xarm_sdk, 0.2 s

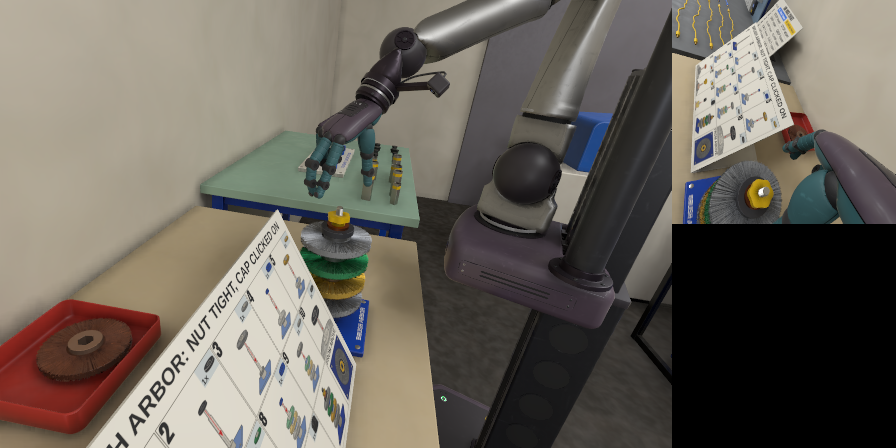R 317 270 284, -1 1 -100, 34 94 0, 96, tips 15 -12 123, 23 104 125, 6 102 126, -10 40 66, -21 39 59. Base. Camera 61 796 478, 40 -82 -41, -87 -48 11
arm.set_servo_cartesian([317.0, 269.9, 284.4, 179.8, -0.5, 160.1])
arm.set_gripper_position(850)
arm.move_thumb(15.0, -12.1, 123.0)
arm.move_index(23.3, 103.9, 124.9)
arm.move_middle(6.3, 102.3, 126.1)
arm.move_ring(-10.2, 40.5, 65.8)
arm.move_little(-21.3, 39.5, 59.0)
base.move(0.0, 0.0, 0.0)

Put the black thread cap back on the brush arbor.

arm.set_servo_cartesian([316.9, 269.7, 284.5, 179.8, -0.5, 160.1])
arm.move_thumb(15.1, -12.3, 123.1)
arm.move_index(23.6, 106.1, 124.5)
arm.move_middle(6.7, 105.8, 125.8)
arm.move_ring(-10.3, 39.9, 66.1)
arm.move_little(-20.9, 39.5, 59.2)
base.move(-0.1, -0.2, 0.0)
